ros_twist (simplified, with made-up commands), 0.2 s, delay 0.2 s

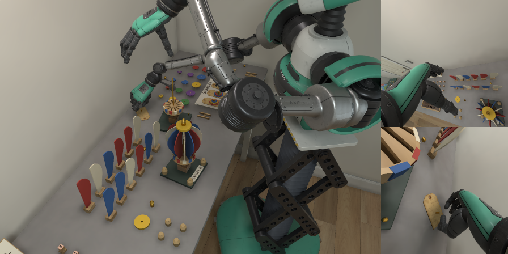R 578 -427 26, 24 -24 -94, 70 71 0, 8, tips 18 31 106, 18 64 108, 6 44 74, -10 40 66, -21 39 60. L 499 -15 542, 0 0 -100, -100 0 0, 96, tips 15 12 123, 21 -106 124, 4 -106 125, -13 -107 122, -28 -104 102. Base. Camera 477 762 975, -9 -73 -68, -99 11 0

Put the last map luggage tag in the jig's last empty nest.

right_twist: {linear: {x: 0.000, y: 0.005, z: -0.038}, angular: {x: 0.00, y: 0.00, z: 0.00}}
right_gripper: {position: 0.003}
right_thumb: {thumb_x: -0.003, thumb_y: 0.020, thumb_z: 0.000}
right_index: {index_x: 0.000, index_y: -0.020, index_z: 0.000}
right_middle: {middle_x: 0.000, middle_y: 0.000, middle_z: 0.000}
right_ring: {ring_x: 0.000, ring_y: 0.000, ring_z: 0.000}
right_little: {little_x: 0.000, little_y: 0.000, little_z: 0.000}
left_twist: {linear: {x: 0.000, y: 0.000, z: 0.000}, angular: {x: 0.00, y: 0.00, z: 0.00}}
left_gripper: {position: 0.096}
left_thumb: {thumb_x: 0.000, thumb_y: 0.000, thumb_z: 0.000}
left_index: {index_x: 0.000, index_y: 0.000, index_z: 0.000}
left_middle: {middle_x: 0.000, middle_y: 0.000, middle_z: 0.000}
left_ring: {ring_x: 0.000, ring_y: 0.000, ring_z: 0.000}
left_little: {little_x: 0.000, little_y: 0.000, little_z: 0.000}
cmd_vel: {linear: {x: 0.000, y: 0.000}, angular: {z: 0.00}}
